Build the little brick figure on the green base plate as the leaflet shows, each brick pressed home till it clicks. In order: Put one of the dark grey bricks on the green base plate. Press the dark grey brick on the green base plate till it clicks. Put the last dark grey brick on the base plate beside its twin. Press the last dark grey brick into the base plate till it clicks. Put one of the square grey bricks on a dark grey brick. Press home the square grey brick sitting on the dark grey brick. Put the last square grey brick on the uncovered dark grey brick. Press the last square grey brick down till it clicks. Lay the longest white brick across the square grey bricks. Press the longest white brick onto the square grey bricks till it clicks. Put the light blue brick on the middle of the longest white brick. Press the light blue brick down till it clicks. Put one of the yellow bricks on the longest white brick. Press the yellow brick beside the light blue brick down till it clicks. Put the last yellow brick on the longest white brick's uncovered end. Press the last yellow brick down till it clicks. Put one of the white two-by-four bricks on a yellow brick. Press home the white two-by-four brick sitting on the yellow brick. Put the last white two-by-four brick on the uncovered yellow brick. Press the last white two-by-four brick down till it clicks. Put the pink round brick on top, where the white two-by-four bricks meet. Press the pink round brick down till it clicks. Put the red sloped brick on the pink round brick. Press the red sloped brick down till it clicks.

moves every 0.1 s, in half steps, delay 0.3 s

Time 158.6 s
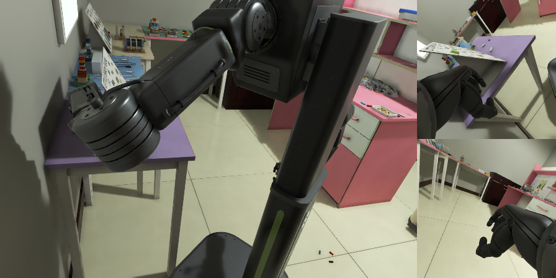C531 R597687492471588537519468593017t513519590i514559592m505537562r492534555l482532550e611584445 L438617425500600500494500400017t514481590i514440592m505463562r492466556l482467550e464553339

B500515478
B500510485
hold
hold
hold
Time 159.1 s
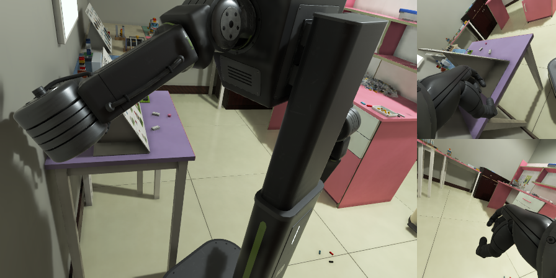C531 R598687478476588540530467590017t513519590i514559592m505537562r492534555l482532550e607584432 L432617430500600501482501402017t514481590i514440592m505463562r492466556l482467550e449553341

hold
hold
hold
R500506500e500506500 L501506502e500506500
R501520502e500518500 L503518501e500518500
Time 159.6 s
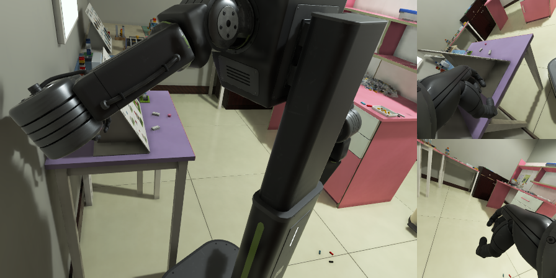C531 R598687478476588540530468590017t513519590i514559592m505537562r492534555l482532550e606584431 L432617431500600500482500402017t514481590i514440592m505463562r492466556l482467550e449553341

R501536502e500536500 L503534501e500536500
R501552502e498552505 L501550502e503550501
R501566502e491564515 L501564502e503562503
R501564502e493562509 L501562502e503560501
R503560501e496558506 L501558502e501558502
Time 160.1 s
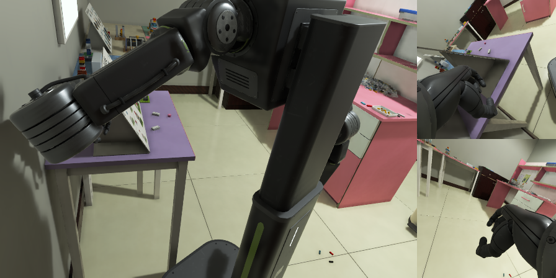C531 R598691478476588540530468590017t513519590i514559592m505537562r492534555l482532550e606589432 L432621430500600500482500402017t514481590i514440592m505463562r492466556l482467550e449558341

R502552499e502552499 L501552502e500552500
R502552499e500552500 L503552501e500552500
R500552500e499550498 L502550499e500550500
R501550502e501550497 L500548500e500550500
R501548502e503548497 L500546500e499550498
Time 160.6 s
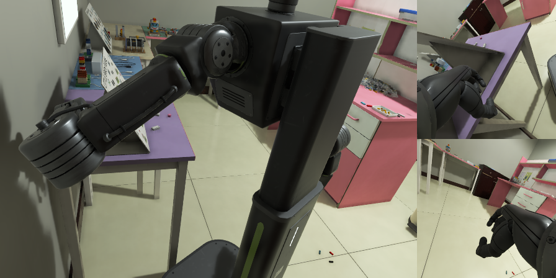C531 R598704478476588540530468590017t513519590i514559592m505537562r492534555l482532550e605602433 L432634431500600500482500402017t514481590i514440592m505463562r492466556l482467550e449571341

R501542502e508542488 L501540502e497544499
R502528499e509530485 L503526501e497532497
Le497516499
hold
R500502500
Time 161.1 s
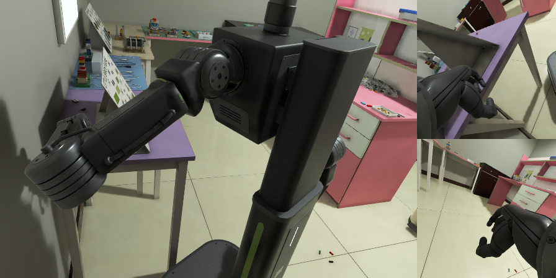C531 R598714478476588540530468590017t513519590i514559592m505537562r492534555l482532550e606612432 L432644430500600500482500402017t514481590i514440592m505463562r492466556l482467550e449581341

L501502502
hold
hold
L474494517499486498500
L446488532499470498500
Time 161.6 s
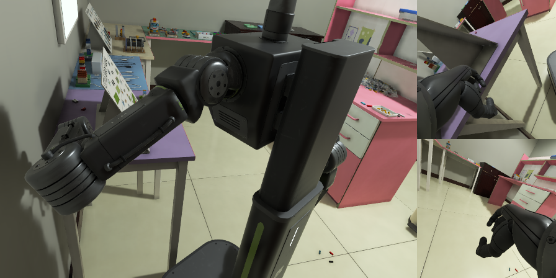C531 R598715478476588540530468590017t513519590i514559592m505537562r492534555l482532550e606612431 L432644430500600500482500402017t514481590i514440592m505463562r492466556l482467550e449581341

L418480548500458496500
L404474556500454496500
L406466566500454494500
L415462577500454496500
L428458589502452495500
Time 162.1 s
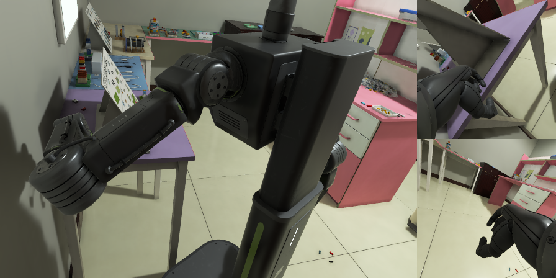C531 R598715478476588540530468590017t513519590i514559592m505537562r492534555l482532550e606612431 L423642436502600500499500400017t514481590i514440592m505463562r492466556l482467550e447587347

L438456598503452497500
L443458600503452497500
L445464600503454497500
L444472598503454497500
L445482593503452497500
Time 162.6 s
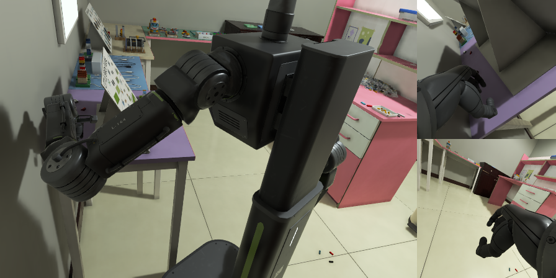C531 R598715478476588540530468590017t513519590i514559592m505537562r492534555l482532550e606612431 L406635453507600503532500405017t514481590i514440592m505463562r492466556l482467550e442595366

L450496585504452499500
L458512573504452499500
L470534555504452499500
L481554540504454499500
L490568523503456501500
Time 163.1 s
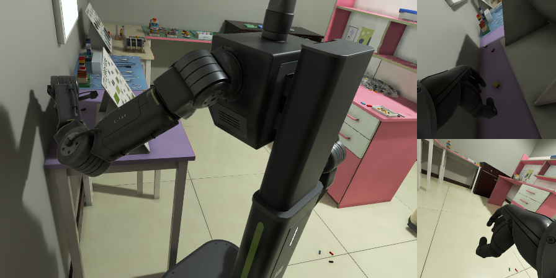C531 R598715478476588540530468590017t513519590i514559592m505537562r492534555l482532550e606612431 L394631473509599507563500422017t514481590i514440592m505463562r492466556l482467550e440598388

L496568512503462501500
L500548504503474501500
hold
hold
hold
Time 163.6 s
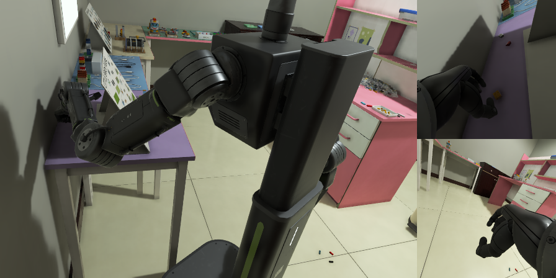C531 R598715478476588540530468590017t513519590i514559592m505537562r492534555l482532550e606612431 L390642480507599512584500445017t514481590i514440592m505463562r492466556l482467550e445603397

hold
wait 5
L501510504500504500500
L500522511500508500500
L501530513
L502528510
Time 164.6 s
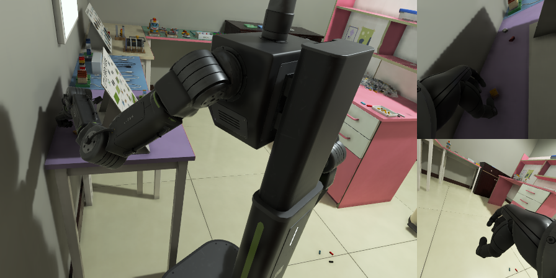C531 R598715478476588540530468590017t513519590i514559592m505537562r492534555l482532550e606612431 L390644480506599512585501448017t514481590i514440592m505463562r492466556l482467550e446604398

L501522504
L501516502
L502510499
hold
L502504499
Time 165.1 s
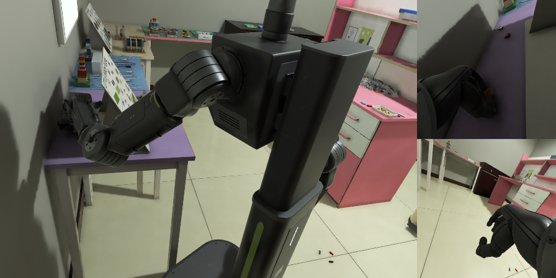C531 R598715478476588540530468590017t513519590i514559592m505537562r492534555l482532550e606612431 L390650482507599512584501445017t514481590i514440592m505463562r492466556l482467550e447604400

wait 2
L502502499t500498500i500503500
L502500499t501495500i501505500
hold
Li500505500
Li500505500
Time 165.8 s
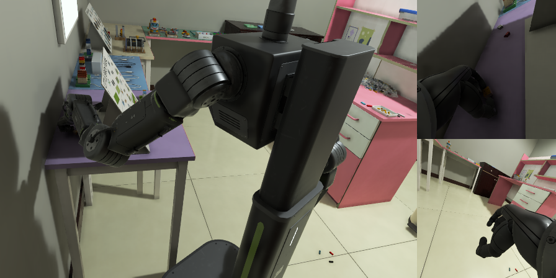C531 R598715478476588540530468590017t513519590i514559592m505537562r492534555l482532550e606612431 L390650482507599512584501445014t514479590i514443591m505463562r492466556l482467550e447604400

hold
Lt500498500i501505500
Lt500497500i501505500
Lt499501500i500501500
L500498500t500498499i500502498m500500499r500500498l500500499
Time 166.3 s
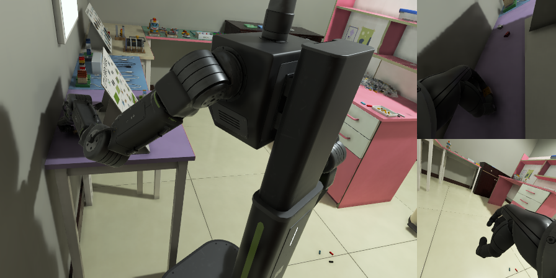C531 R598715478476588540530468590017t513519590i514559592m505537562r492534555l482532550e606612431 L390650482507599512584501445007t515476590i515449591m505464562r492466556l482467550e447604400

L500494500t500496498i500504497m500500497l501500498
L502486499498502501500r500500497
L501460493498512501500t501495498i501505498m500500497l501499498
L504432483496524501500m500500497r500500498l501500498
L508414460493536505500t500496499r500500498
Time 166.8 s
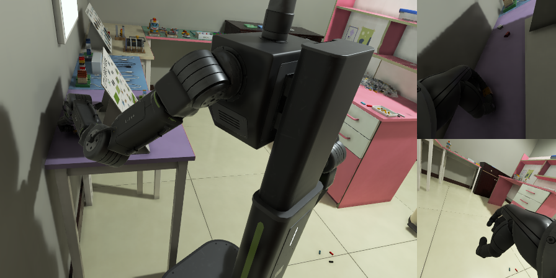C531 R598715478476588540530468590017t513519590i514559592m505537562r492534555l482532550e606612431 L390650482507599512584501445006t515475590i515450591m505463560r492466554l482467549e447604400

L518412437493542505500m500500497r500500498l500500498
L531430423493546505500
L545450419493548505500m500500498r500500498l500500498
L554466426493548505500m500500498r500500498l500500498
L559474433495548504500
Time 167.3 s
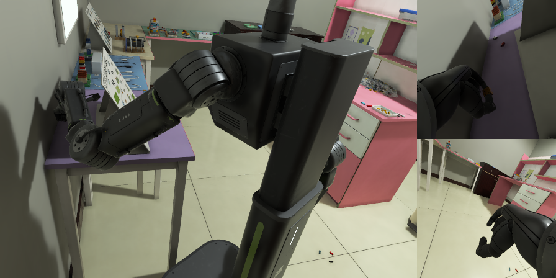C531 R598715478476588540530468590017t513519590i514559592m505537562r492534555l482532550e606612431 L392634473506600507568501427005t515474590i515450591m506463556r492466551l482467546e442600388

L561472443497548503500m500499498r500499498l500499499
L559470448497548503500
L558474451497548503500
L554478452497548503500
L545484456497548503500r499499499l500499499
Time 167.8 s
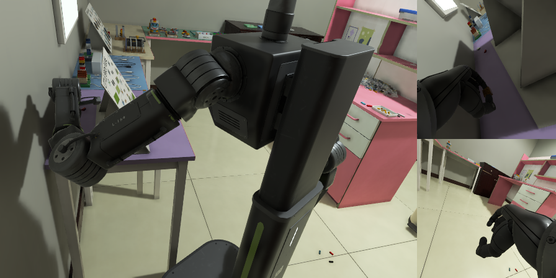C531 R598715478476588540530468590017t513519590i514559592m505537562r492534555l482532550e606612431 L404628459503600502539500408006t515474590i515450591m506463553r492465548l482466544e441595370

L534486461499546503500
L519492473501534502500
L510494487500518500500
L503498497
hold
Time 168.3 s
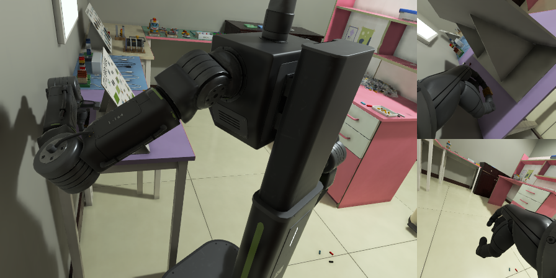C531 R598715478476588540530468590017t513519590i514559592m505537562r492534555l482532550e606612431 L413624450500600500507500400006t515474590i515450591m506462553r491465547l482465543e441588359

hold
hold
hold
B500496505
B500489513
B501480522
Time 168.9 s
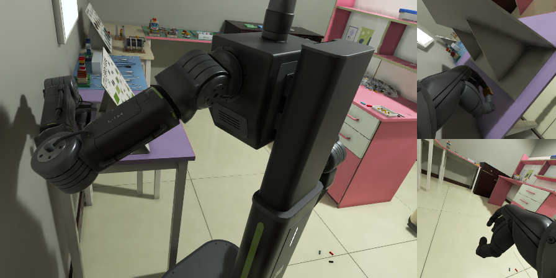C531 R598715478476588540530468590017t513519590i514559592m505537562r492534555l482532550e606612431 L413624450500600500504500400006t515474590i515450591m506462553r491464547l482465543e440588359

B501472531
B501465540
B502458549
B503452556
B503446563
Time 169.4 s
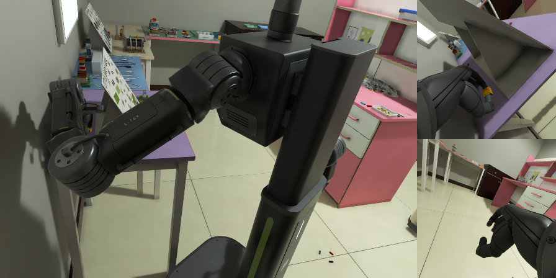C531 R600715491472588538522468592017t513519590i514559592m505537562r492534555l482532550e612612445 L418624445500600500513500401006t515474590i515450591m506462553r491464547l482465543e454588358

B504441568
B505436573
B505433577
B505431580
B506430582
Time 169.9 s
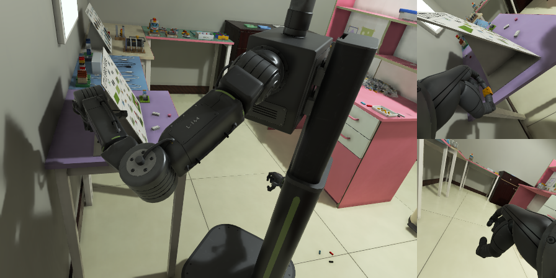C531 R598715523464588530500468595017t513519590i514559592m505537562r492534555l482532550e621612482 L433624436500600500537500407006t515474590i515450591m506462553r491464547l482465543e488588360

B506429583
B506429582
B505430581
B505432578
B505436575
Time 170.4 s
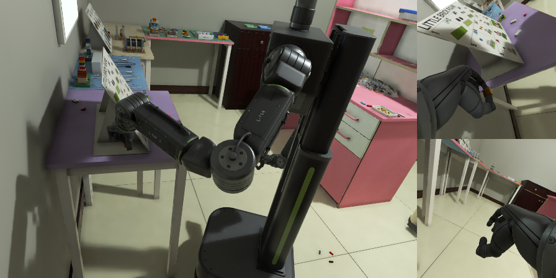C531 R586715563456588518471468590017t513519590i514559592m505537562r492534555l482532550e620612531 L454624430500600500563500422006t515474590i515450591m506462553r491464547l482465543e530588374

B505440570
B504444564
B503450558
B502456551
B501463543
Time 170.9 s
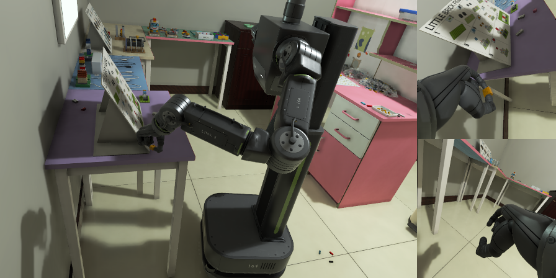C531 R564715594453588505448468579017t513519590i514559592m505537562r492534555l482532550e606612572 L473624431500600500582500442006t515474590i515450591m506462553r491464547l482465543e562588397

B501470534
Lt501496498r500499499 B501478526
B500486517
B500493507
B499492501
